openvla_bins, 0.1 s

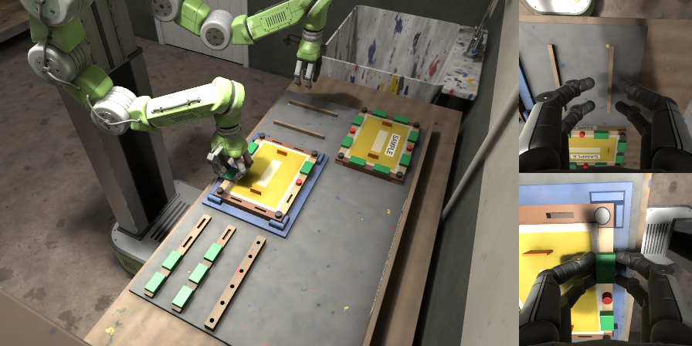R -77 0 1045, 0 70 72, -89 -32 32, 23, tips 18 -19 146, 18 20 146, -18 20 146, -18 -20 146. L 158 -306 1238, 0 69 73, 45 -65 61, 30, tips 18 23 146, 18 -23 146, -18 -23 147, -18 23 147. Base. Camera 813, 0 -69 -72

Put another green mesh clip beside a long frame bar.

128 128 128 128 128 128 54 128 127 128 128 130 128 128 130 128 128 127 128 128 128 128 128 128 128 61 128 128 128 128 128 128 128 128 128 128 128 128 128 128 128
